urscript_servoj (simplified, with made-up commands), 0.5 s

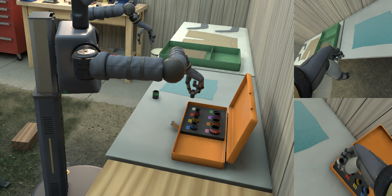R joints 93 24 -98 98 55 -78 87, 591 -41 98, 0 1 -100, 99 -10 0, 12, tips 15 33 124, 24 64 125, 6 57 124, -10 42 57, -22 41 51. L joints 67 101 -54 117 86 -65 23, 437 466 205, 0 0 -100, -100 -6 0, 60, tips 15 -9 124, 21 -84 126, 4 -85 125, -12 -85 122, -28 -87 109. Torso joints 614. Base. Camera 74 -1358 726, 19 88 -44, 98 -19 5
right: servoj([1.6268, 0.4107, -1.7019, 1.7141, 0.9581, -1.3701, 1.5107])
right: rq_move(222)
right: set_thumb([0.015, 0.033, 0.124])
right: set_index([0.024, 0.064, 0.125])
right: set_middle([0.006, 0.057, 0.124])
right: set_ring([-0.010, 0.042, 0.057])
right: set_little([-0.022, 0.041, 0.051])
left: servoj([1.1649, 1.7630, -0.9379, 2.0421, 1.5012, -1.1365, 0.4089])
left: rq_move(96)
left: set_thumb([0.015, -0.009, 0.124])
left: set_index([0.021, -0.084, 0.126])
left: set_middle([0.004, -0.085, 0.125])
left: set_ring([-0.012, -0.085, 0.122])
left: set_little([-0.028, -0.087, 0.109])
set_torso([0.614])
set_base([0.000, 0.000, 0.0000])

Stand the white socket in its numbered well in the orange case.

right: servoj([1.5837, 0.5309, -1.7223, 1.6947, 0.9171, -1.2681, 1.4190])
right: rq_move(255)
right: set_thumb([0.016, 0.042, 0.121])
right: set_index([0.022, 0.056, 0.123])
right: set_middle([0.006, 0.055, 0.124])
right: set_ring([-0.010, 0.043, 0.056])
right: set_little([-0.021, 0.041, 0.051])
left: servoj([1.1680, 1.7709, -0.9385, 2.0388, 1.5115, -1.1339, 0.3997])
left: rq_move(95)
left: set_middle([0.004, -0.084, 0.125])
left: set_little([-0.027, -0.086, 0.109])
set_torso([0.612])
set_base([0.000, 0.000, 0.0002])
